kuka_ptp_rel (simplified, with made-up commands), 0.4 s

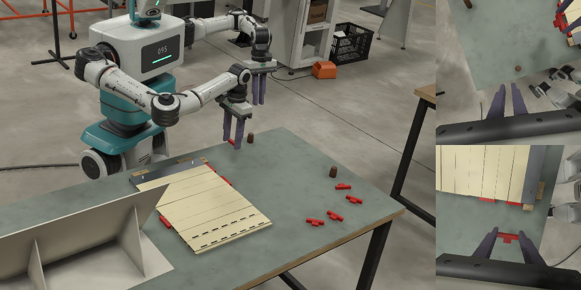R joints 78 1 -77 83 -104 101 10, 429 62 100, 0 0 -100, -94 35 0, 55. L joints 90 83 -83 127 92 -86 15, 373 328 147, 15 -9 -99, -50 -87 0, 16. Torso joints 392. Base. Camera 1228 -1304 1006, -46 73 -50, 82 57 8

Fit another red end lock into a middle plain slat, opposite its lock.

R: PTP_REL {A1 -0.03, A2 0.19, A3 0.05, A4 -0.12, A5 0.04, A6 -0.07, A7 -0.29}
R: GRIP(50.5)
L: PTP_REL {A1 -0.02, A2 -0.45, A3 -0.04, A4 -0.22, A5 -0.09, A6 -0.08, A7 0.21}
SET_base({forward 20.8, left -1.0, turn_left -3.93})
